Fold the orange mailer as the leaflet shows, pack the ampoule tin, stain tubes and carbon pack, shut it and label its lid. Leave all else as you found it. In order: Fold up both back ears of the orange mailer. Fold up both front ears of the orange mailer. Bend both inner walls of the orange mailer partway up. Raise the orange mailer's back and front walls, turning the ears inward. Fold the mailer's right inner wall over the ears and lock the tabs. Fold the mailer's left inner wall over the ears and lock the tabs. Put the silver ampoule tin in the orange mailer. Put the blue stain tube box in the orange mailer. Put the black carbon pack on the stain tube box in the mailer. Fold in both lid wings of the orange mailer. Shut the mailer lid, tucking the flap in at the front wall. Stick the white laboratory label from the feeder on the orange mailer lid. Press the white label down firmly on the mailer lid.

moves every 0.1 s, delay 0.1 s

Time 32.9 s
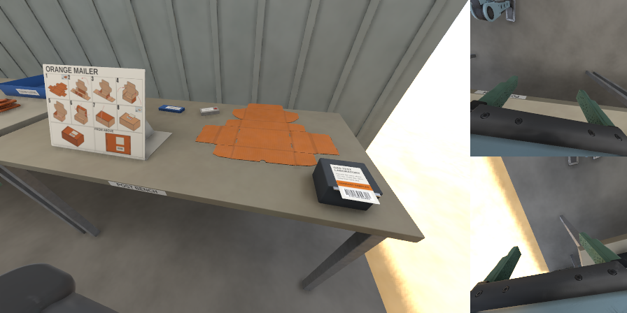C540 R621570264500600501404500528110e629505187 L373557305499600500404499528110e359506229

hold
R500498500 L500498500
R500493500e502499499 L500493500e499494499
R500486500e504495498 L500486499e499487499
R500480499e503488498 L500480499e498482499
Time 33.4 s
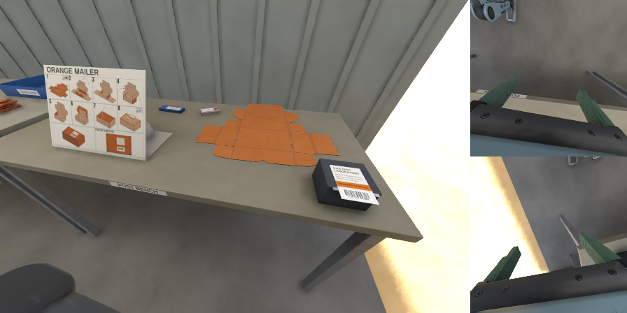C540 R621569264500600501404500528110e629507187 L373557305499600501404499528110e359507229

R500476500e501483498 L500476500e498481500
R500475500500500500500e500481499 L500475500501500500500e498481500
R500476500e499480499 L500477500e498481500
R500478500e499480499 L500478500e498482501
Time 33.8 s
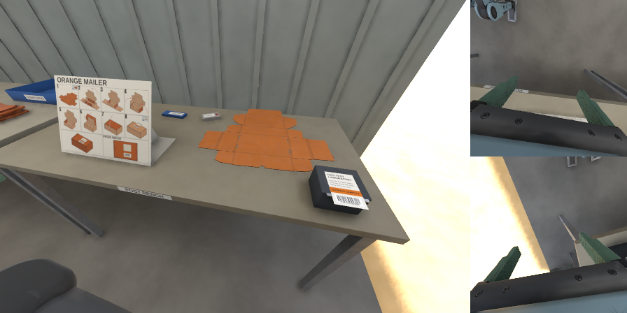C540 R622568267500600501404500528110e631510189 L374556307499600501404499528110e359508231

R500479500e499480499 L500479500e498483501
R500479500e499480499 L500480500e498483501
R500479500e499480499 L500480500e498482501
R500479500e499480499 L500479500e498482501
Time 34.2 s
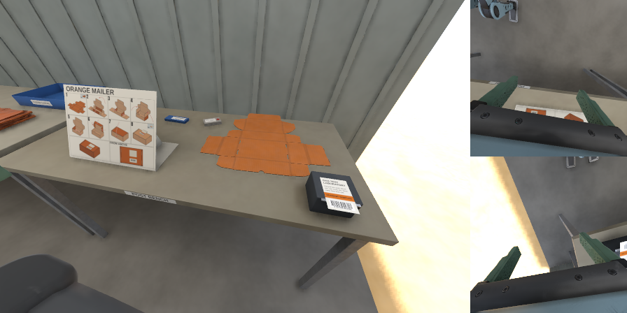C540 R623567269500600501404500528110e631510192 L374556309499600501404499528110e359510234

R501480500e499480499 L500480500e498483501
R501481501e499480499 L500481501e498483501
R500481501e499480499 L500481501e498483502
R500481500e499480499 L500480500e498483501
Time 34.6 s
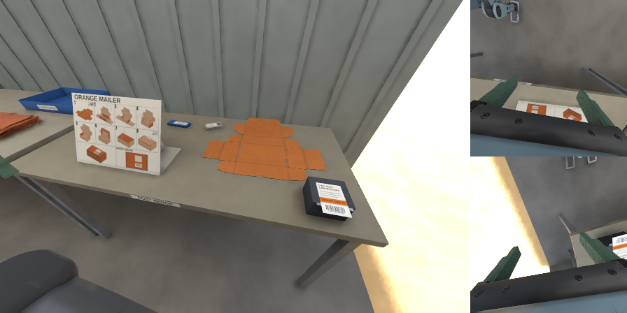C540 R624567272500600501404500528110e631510194 L375556312499600501404499528110e359511237

R500481500e499480499 L500481500e497484501
R500484500e499479500 L500484500e497484502
R500489500e500481501 L500489500499500500500e497485502
R500496500 L500495500
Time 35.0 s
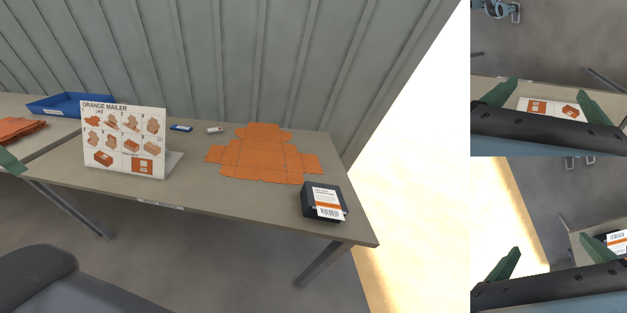C540 R625570275500600501404500528110e632510197 L376558315499600501404499528110e359513240

hold
hold
R500498500 L500498500
hold
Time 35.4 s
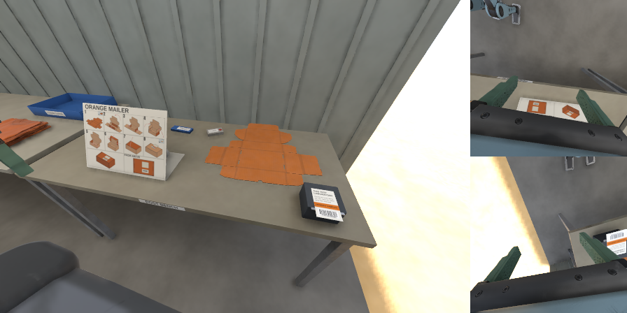C540 R625571275500600501404500528110e632510198 L376559315499600500404499528110e358513241

hold
L500501501
L501504502500499499500
L501509505e497508504
L502514508501498498500e495514507
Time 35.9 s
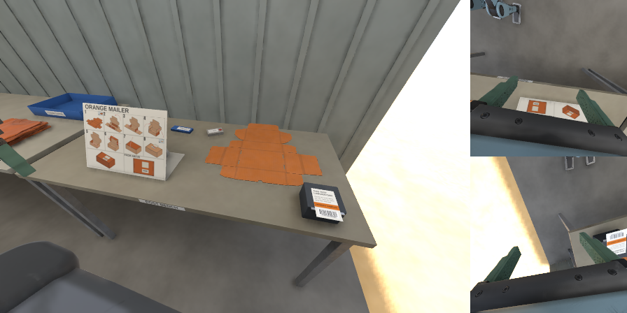C540 R625571275500600501404500528110e632510198 L376560316500600500404500527110e358513241

L504520511501497497500e493519509
L507524514501496496500e493523513
L511529517502496496500e494526516
L516532521502496496500e495529520
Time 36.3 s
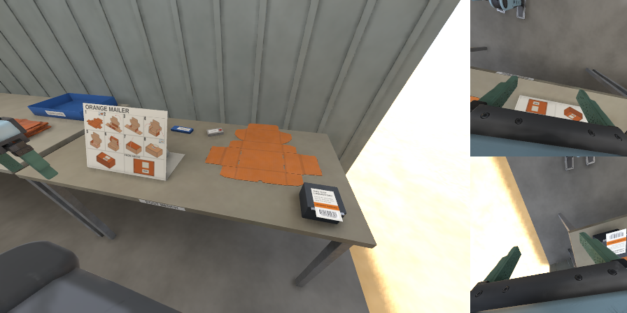C540 R625571275500600501404500528110e632510198 L378569321505600502403504523110e356521246

L522534524502497495500e497531524
L528535526502497495500e500532529
L534535528502498496500e503532532
L541533530503499497500e506530536
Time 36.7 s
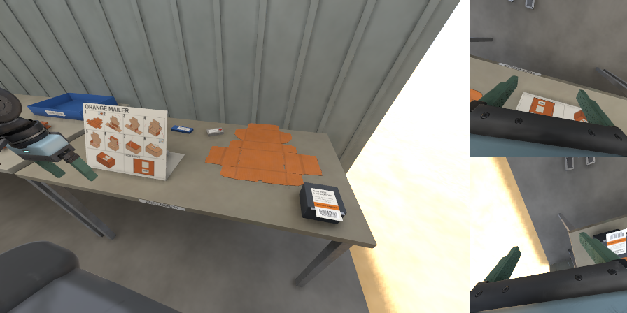C540 R625571275500600501404500528110e632510198 L389584332511599505402510518110e355534256

L548532530503500497500
L554528530504500497500
L558524529505501498500e520522543
L562519528506503499500e524515543
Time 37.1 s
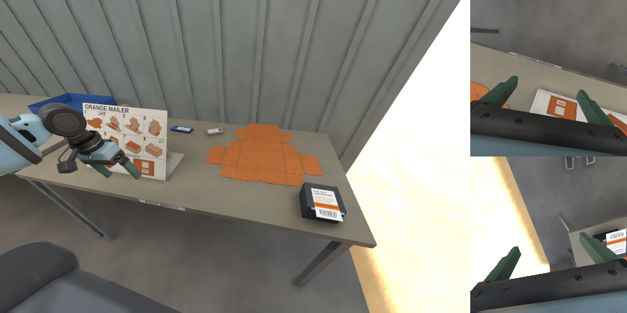C540 R625571275500600501404500528110e632510197 L413599346516598510403514519110e362550277

L565512526507504500500e527508543
L565510522507504501500e530507541
L563505519508504501500e531504537
L561502515509505500500e531499533
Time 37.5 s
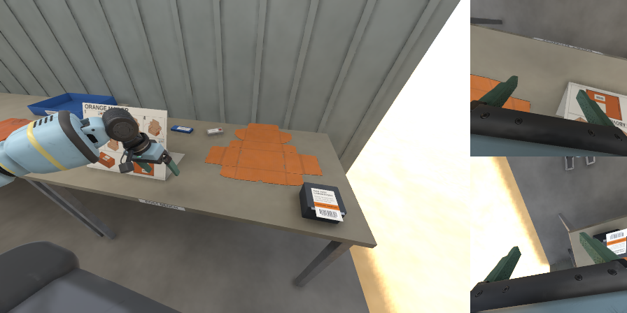C540 R625571275500600501404500528110e632510198 L437603355516597518404511525110e371552291

L557500512509505501500e531495530
L552497509509505501500e531494527
L547496507508505501500e529492523
L540496505507504501500e526490519
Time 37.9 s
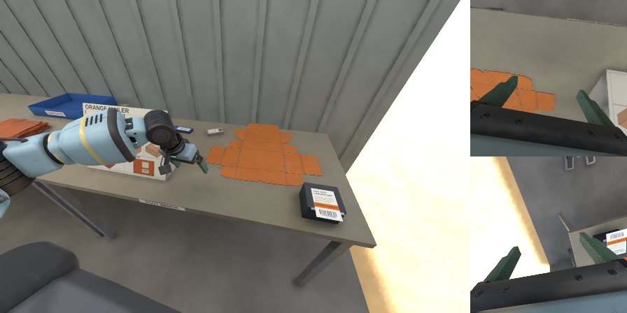C540 R625571275500600501404500528110e632510198 L461603360516594529406506533110e385551304

L534495504507504501500e523490515
L527496502506503501500e518492511
L521496501505502500500e514494508
L514498500503502500500e509496505
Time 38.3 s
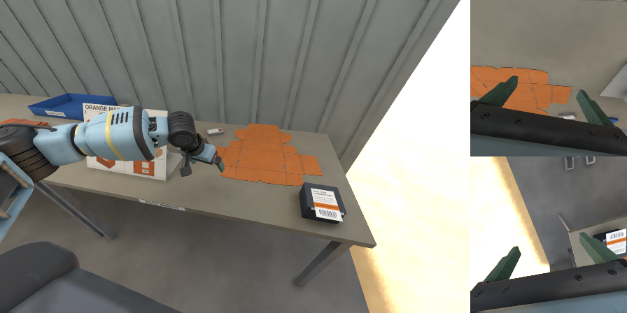C540 R625571275500600501404500528110e632510198 L476601362516591538408501538110e396547312

L507498501
hold
hold
hold
hold
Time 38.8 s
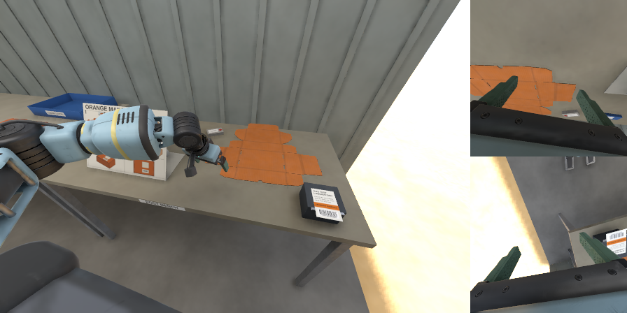C540 R625571275500600501404500528110e632510198 L477601362517591539408500540110e397546313

hold
R499500501501502501500
R498501501502504503500
R497502502503507505500
R497503503504510506500e501504494
R496504504505512508500
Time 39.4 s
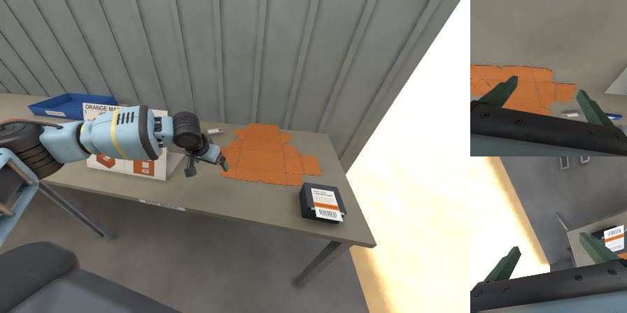C540 R624571276496600504406495534110e633512196 L477601362517591538408500540110e397546313

R494503506506514510500e502507491
R493503507507517513500e503510490
R492502509507520515500e504513488
R491502511507522517500e504516488
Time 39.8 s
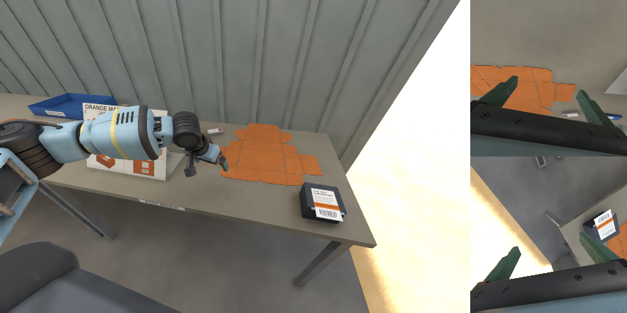C540 R622573278484598515417478552110e633515193 L477601362517591539408500540110e397546312

R490500514507524520500e504518488
R489498517507526523500e505522488
R489496519507527525500e504521489
R490495521506528528500e504524490
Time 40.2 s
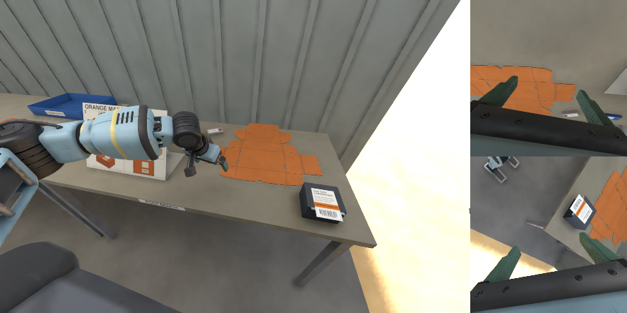C540 R618572284465587534450452572110e635522188 L477601362517591539408500540110e397546312

R490492524504529531500
R491489526503529535500
R493487528502529538500e504532498
R495485530500528541500e504534502
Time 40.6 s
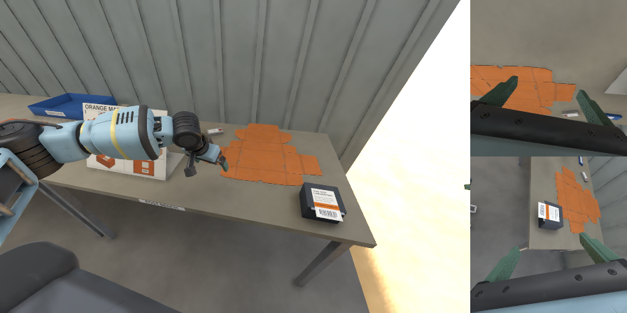C540 R614569293449564558510437577110e637533184 L477601362517591539408500540110e397546313

R496485531498526544500e503530505
R497486532496524546500e503529509
R498488533494523549500e502530513
R498486535493521550500e501530517
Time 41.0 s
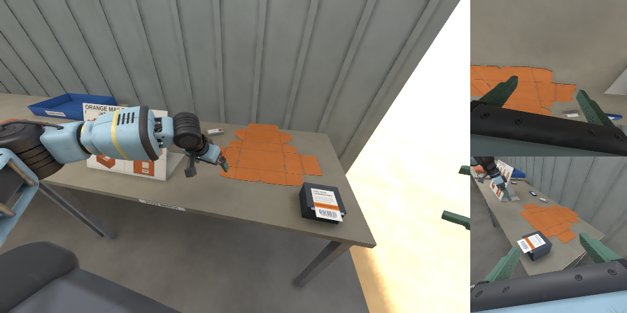C540 R612563306446530578572468562110e638547186 L477601362517591538408500540110e397546313

R498492535491518552500e500529521
R497494537489515552500e499526525
R493499537487513552500e498524529
R489502537486511552500e497521532
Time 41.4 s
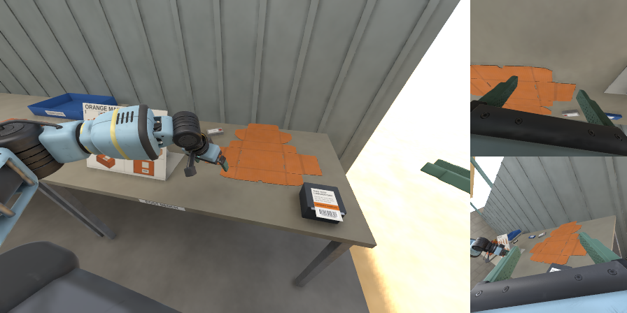C540 R612559321457503590584538539110e638559195 L477601362517591539408500540110e397546313

R484507537485509551500
R480510536483508550500
R475513535481507548500
R470516533480506545500
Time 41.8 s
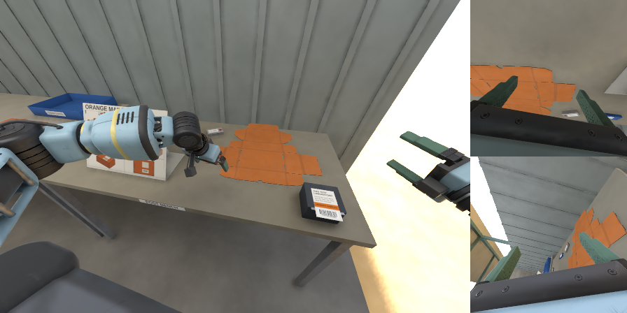C540 R606562337472496596534593514110e637566210 L477601362517591539408500539110e397546313

R468519530480507542500e492500539
R470520527478509540500e491495539
R475519524477511538500e491490537
R481520520477514536500e490487535
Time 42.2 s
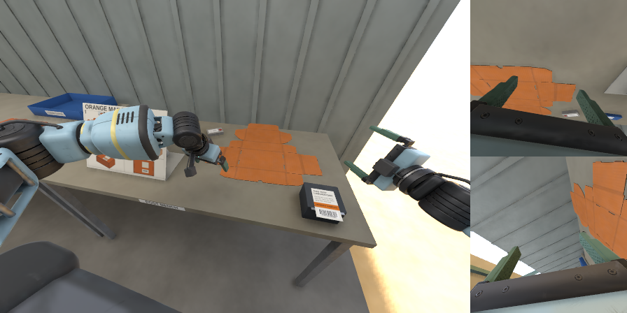C540 R593570351481509598470594485110e633567226 L477601362517591538408500539110e397546313

R488520516476517534500e490484532
R493520512476519532500e490482529
R496519507476521529500e489481528
R497516502478522525500e489480525
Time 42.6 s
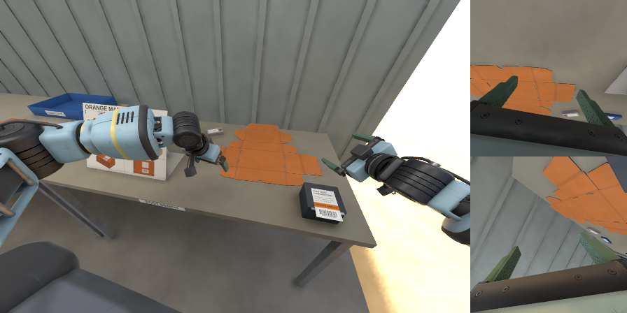C540 R587578358493536593423558472110e629561240 L477601362517591539408500539110e397546313

R496513498479522522500e489480522
R496511494480521519500e489480520
R495510491481520516500e490480517
R496507488483520513500e489481517
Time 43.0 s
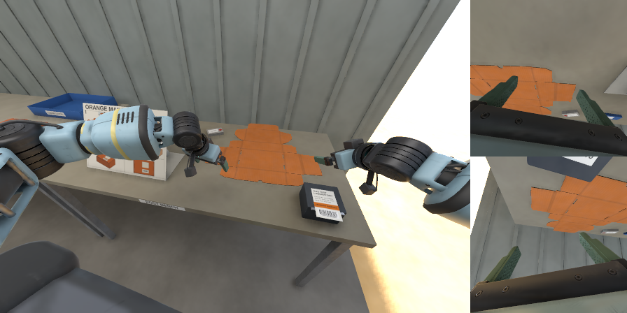C540 R585585358503562578403520488110e624552250 L477601362517591539408500540110e397546313

R496504487484519511500e490482514
R496502486486517509500e491482511
R497501486488516506500e491483510
R497500487489515505500e492485508
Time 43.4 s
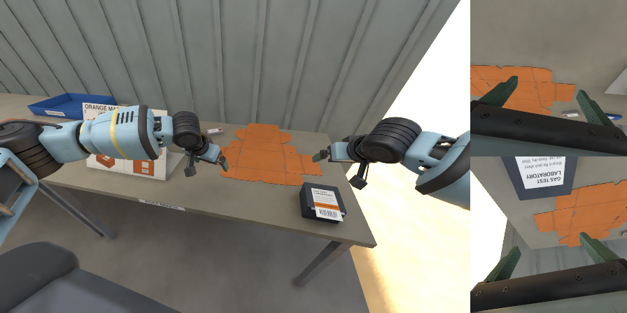C540 R583587352510580560401502513110e620544256 L477600362517591539408500540110e397546312

R497500488490513504500e492488508
R498497490492511503500e493490507
R498498491493508502500e495490504
R499498492495506501500
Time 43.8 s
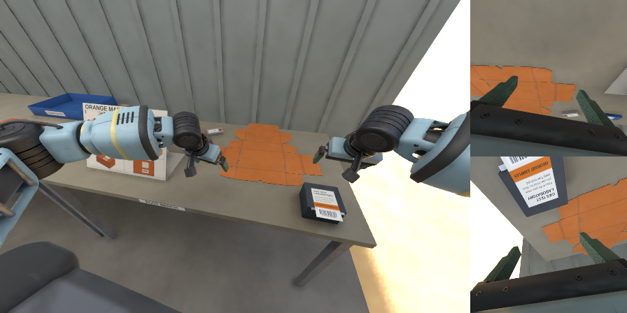C540 R582586347515588545405499533110e617539259 L477601362517591538408500539110e397546312

R499498495497505501500
R499500497498503501500
hold
R500500500
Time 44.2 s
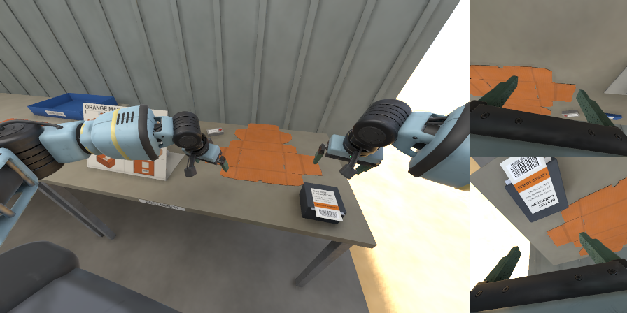C540 R581586344516591539408500540110e616537260 L477601362517591538408500539110e397546313

hold
hold
R500500500500500500478 L500500500500500500478
hold
hold
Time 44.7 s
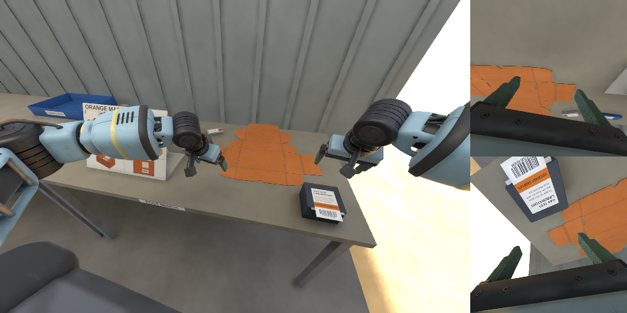C540 R581586344516591539408500540090e616537260 L477601362517591539408500540089e397546313

hold
R500500500500500499478 L500500499500500500478
hold
L500500500
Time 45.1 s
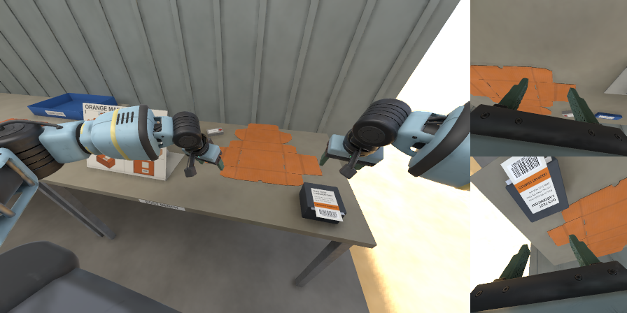C540 R581586344517591539408500540067e616537260 L477601362517591539408500540067e397546313

hold
R500500500500500500478 L500500500501500500478
hold
L500500500500500500500
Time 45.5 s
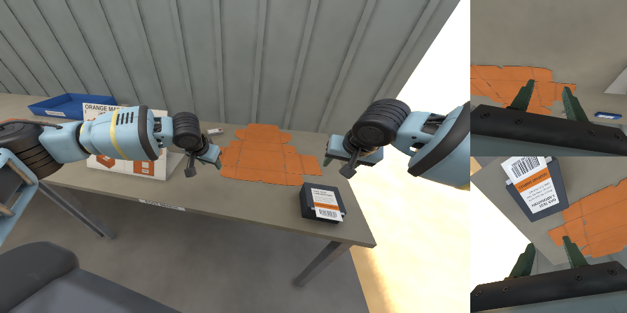C540 R581586344517591539408501540045e616537260 L477601362517590539408500540045e397546312

hold
R500500500500500500478 L500500500500500500478
hold
hold
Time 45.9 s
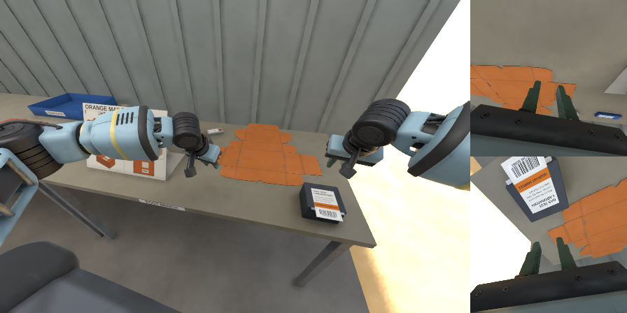C540 R581586344517591539408501540023e616537260 L477601362517590539408500540023e397546312

hold
R500501501500500500478 L500500500500500500478
hold
hold
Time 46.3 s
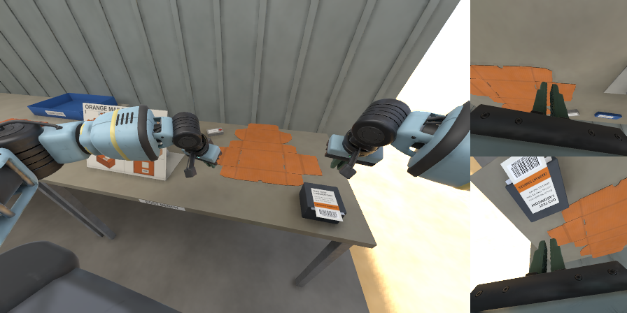C540 R581586345517591539408501540001e616537260 L477601362517590539408500540001e397546312

hold
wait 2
B502499501
B509496505
B520491510
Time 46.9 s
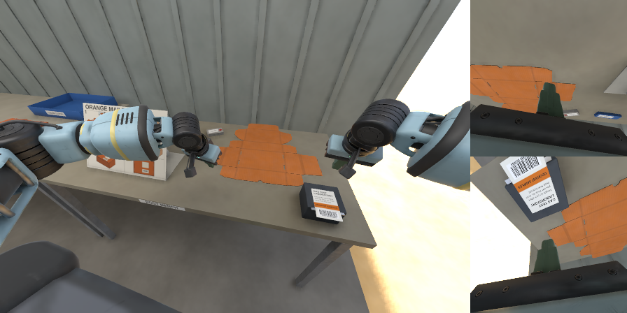C540 R581586345517590539408501540000e616537260 L478601362517590539408500540000e397546313

B531486514
B541482518
B548480523
B554477526
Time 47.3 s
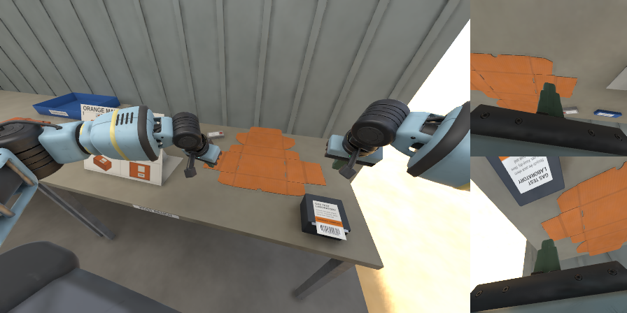C540 R581586345517590539408501540000e614537258 L477601362517590539408500540000e396546311

B558475528
B561474529
B562474529
B560475528
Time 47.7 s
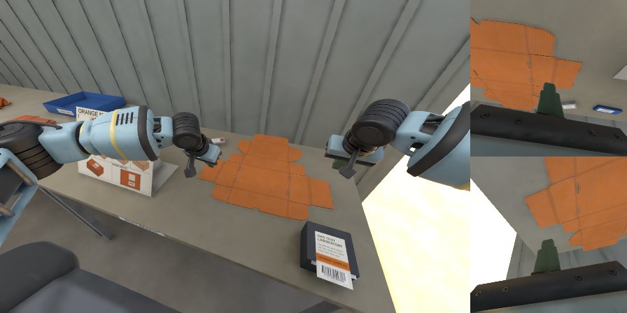C540 R581586345517591539408500540000e613537257 L477601362517590539408500540000e396546311

B557477527
R499499499 B551479525
B544481521
B536484517
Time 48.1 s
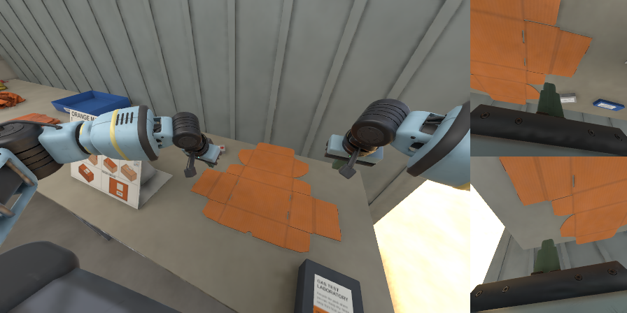C540 R581586344517591539408501540000e614537257 L477601362517591539408500540000e396546311

B527488513
B516493508
hold
hold
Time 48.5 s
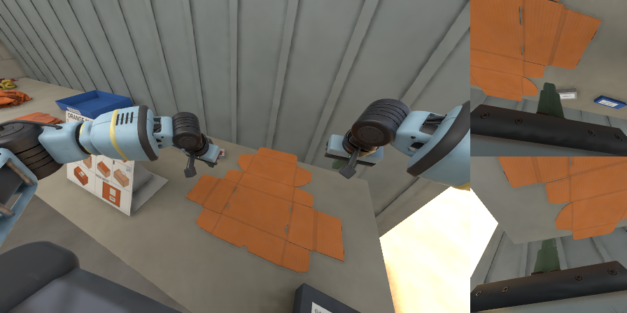C540 R581586344517591538408500540000e615537260 L477601362517591539408500539000e396546311

hold
hold
hold
hold
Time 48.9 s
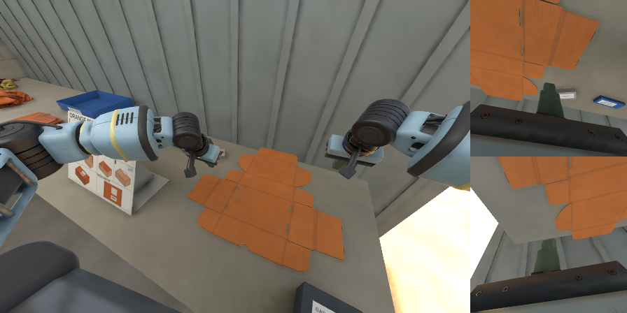C540 R581586345517591539408501540000e615537261 L477601362517590539408500540000e397546312

hold
R500503500 L501502502
R501521501 L505511516
R501541501 L510522531
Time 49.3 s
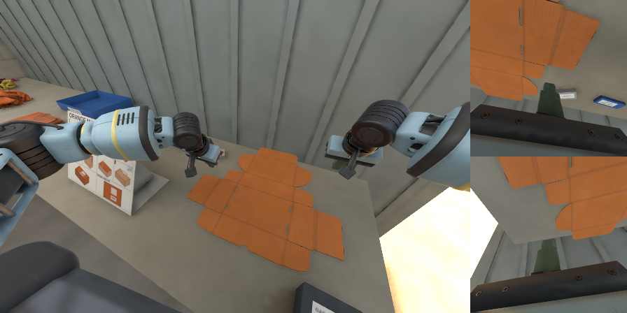C540 R581587345517590539408500540000e616537261 L478601363517590539408500540000e398546313

R501550502 L513527539
R501550502e499522501 L514527540
R501549501e497521502 L513526539
R501546501e497521501 L512524536
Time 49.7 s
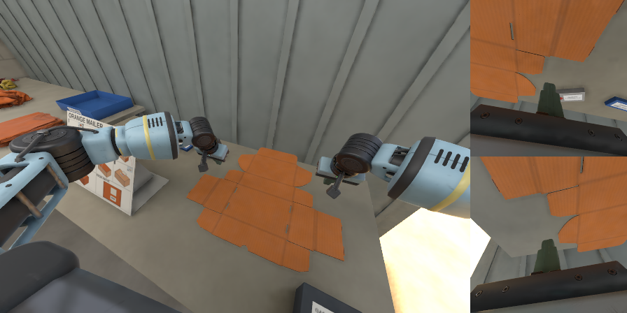C540 R582608345518591539408501540000e615547261 L483613379517591539408500540000e408552317

R501529501e498514501 L507516523
R501510500 L503506509
hold
hold
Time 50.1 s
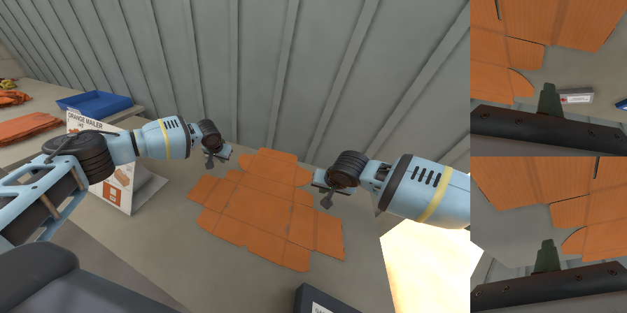C540 R582618345518591539408501540000e614552262 L485618387517591539408500540000e417555319

hold
hold
R498512498 L502512495
R496524496500499500500 L503524491e501508499
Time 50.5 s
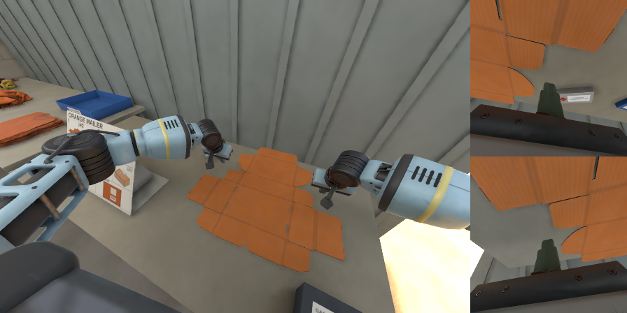C540 R582619345518590539408501540000e614553262 L486619387517590539408500539000e417556319

R496529495 L504529490
R497524497 L504524493
R498519498 L503520496
R499513499 L501513499
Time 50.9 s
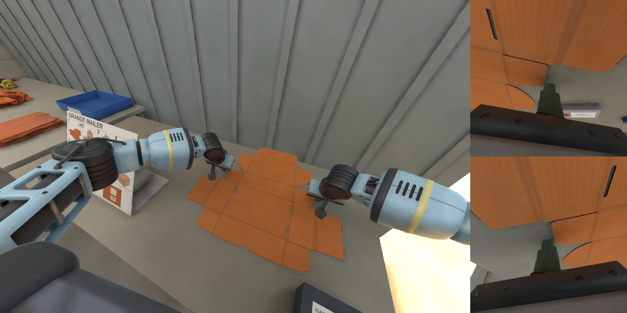C540 R580629344517591539408501539000e613558262 L487629383517590539408500540000e418560319

R499508500 L500507499
R500503500
hold
hold
R500502500 L500501500
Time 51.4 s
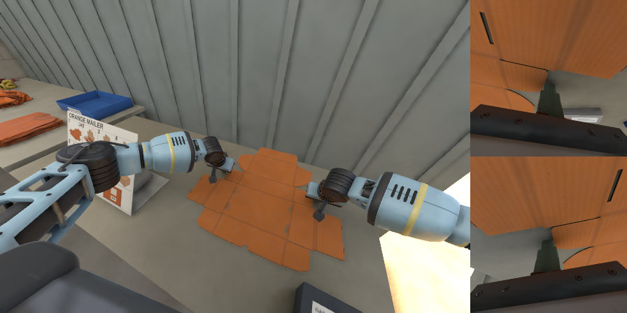C540 R580631344518590539408501539000e613560262 L488631383517590540408500540000e418562319

R499501500 L501500500
R498501501 L503500499
R495501502 L505500498
R493501503 L506500498
R492501503 L505500498
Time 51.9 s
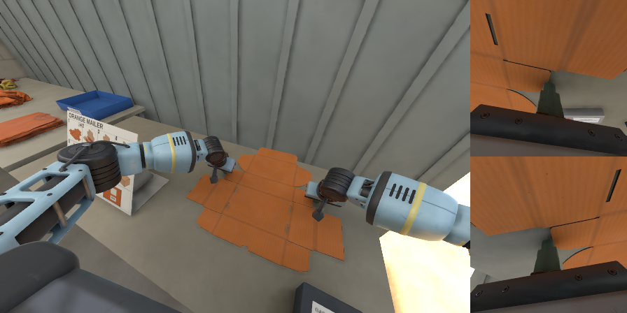C540 R580631344518590539408501540000e612560263 L489631383516590539408499539000e419562319

R493499503e497497503 L505499498500500499500
R493497502e498495503 L506497498
R493493502 L507493498
R493489502 L507488497
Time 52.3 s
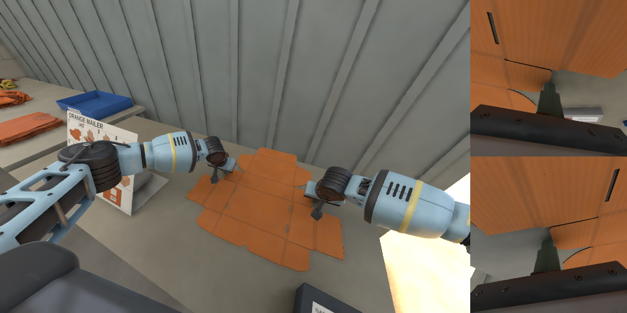C540 R579630344518591538408502540000e611558264 L489630382516590540408499539000e419561319

R494484502 L505484498
R498485501 L501485500
R505494499 L496495502
R511507496 L490507504e495500499
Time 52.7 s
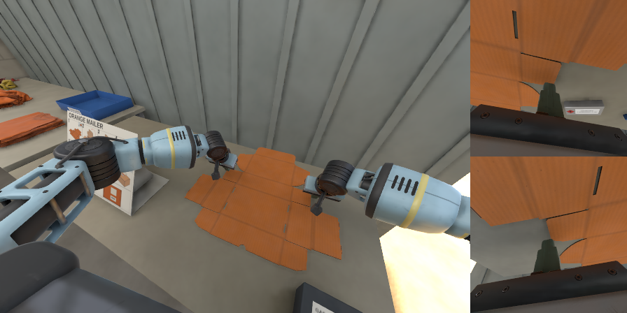C540 R577625345517590539408501539000e611556264 L491625382517590540408500539000e419559319

R509515496 L491515504e498503499
R503517498500500501500 L497516502
R497511502501500502500 L504512498499500498500
R492504503501500503500 L508504496498500497500
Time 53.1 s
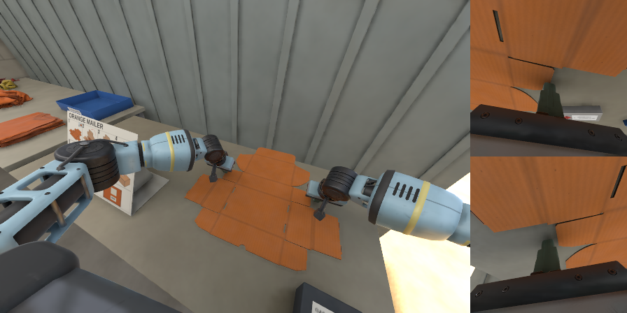C540 R580631344517591539408500539000e613559262 L488631383517590539408500539000e418561319

R492494503502500503500 L507494497498500497500
R495490502501500503500 L504490498499500497500
R498491501 L502492499
L500497500
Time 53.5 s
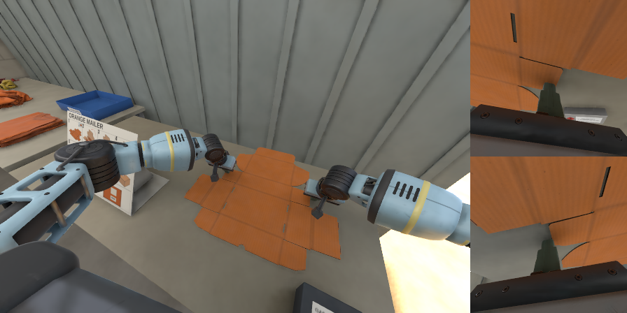C540 R577629345513591541408495539000e613559262 L490629382521590537408505539000e418561318

hold
hold
R510480496499500497500e507485496 L491479504501500503500
R518463493498500495500e511475494 L482462508502500505500
R514469494499500496500 L486468506502500504500
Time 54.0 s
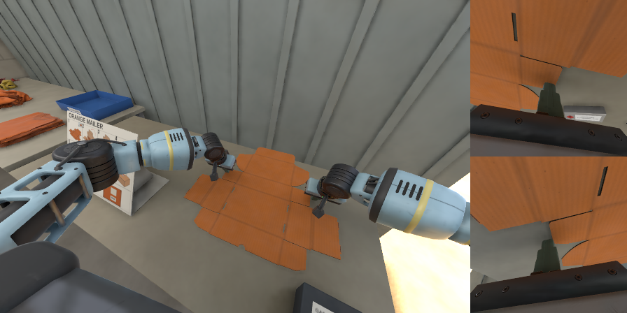C540 R579626344514591540408497539000e614557261 L489626382520590538408504539000e417559318

R505490497
hold
hold
R499500500
